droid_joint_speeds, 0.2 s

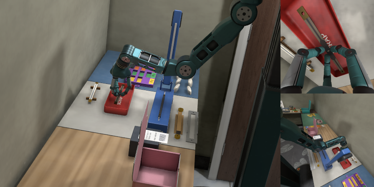R joints -1 28 74 -35 -80 -122, 573 -54 46, 0 -2 -100, -53 85 -1, 17, tips 0 -17 151, 16 9 152, -14 8 151. Torso joints 686. Base. Camera 238 1818 938, 11 -90 -42, -98 -17 11

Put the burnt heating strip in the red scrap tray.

[0.00, 0.01, 0.05, 0.00, -0.05, -0.03, 0.98, 0.000, 0.000, 0.000, 0.000, 0.000, 0.000, 0.000, 0.000, 0.000, -0.090, 0.000, 0.000, 0.00]
